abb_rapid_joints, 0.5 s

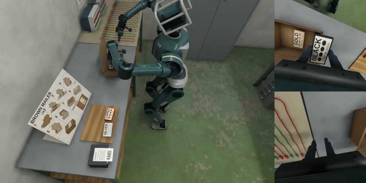R joints 119 59 -125 109 -88 66 -138, 481 -290 972, 24 2 -97, -10 100 0, 28. L joints 109 29 -106 99 -74 82 -106, 449 95 1002, -1 0 -100, -12 99 0, 55. Torso joints 389. Base. Camera 186 1009 1965, 5 -58 -81, -100 -10 0
T_ROB_R: MoveAbsJ [119.5,58.6,-125.1,109.0,-88.4,66.1,-138.1], vmax, fine, tool0;
T_ROB_R: g_MoveTo 28.2;
T_ROB_L: MoveAbsJ [109.0,28.7,-105.7,99.3,-74.0,81.7,-106.2], vmax, fine, tool0;
T_ROB_L: g_MoveTo 55.4;
Set_torso [388.7];
Set_base [0.0,0.0,0.0];

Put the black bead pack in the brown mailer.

T_ROB_R: MoveAbsJ [119.6,58.6,-125.1,109.1,-88.3,66.2,-138.1], vmax, fine, tool0;
T_ROB_L: MoveAbsJ [104.7,8.7,-104.4,79.6,-73.0,80.9,-106.7], vmax, fine, tool0;
T_ROB_L: g_MoveTo 49.6;
Set_base [-0.1,0.0,0.0];
